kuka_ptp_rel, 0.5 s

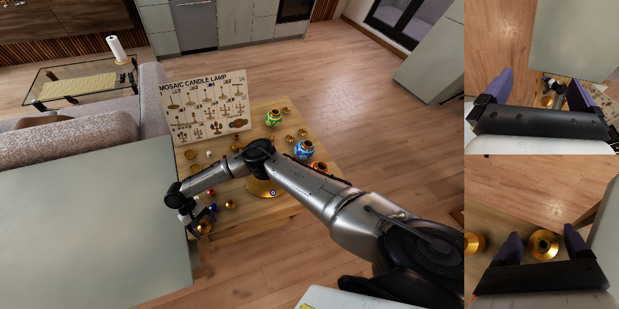R joints 61 15 -100 74 104 -92 54, 381 -55 24, -71 -7 -71, -9 100 0, 74. L joints 116 64 -96 118 108 -100 124, 420 310 445, 0 0 -100, 93 -36 0, 94. Torso joints 393. Base. Camera 212 -46 748, 40 -36 -84, -66 -75 0

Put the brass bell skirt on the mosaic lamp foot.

R: GRIP(19.6)
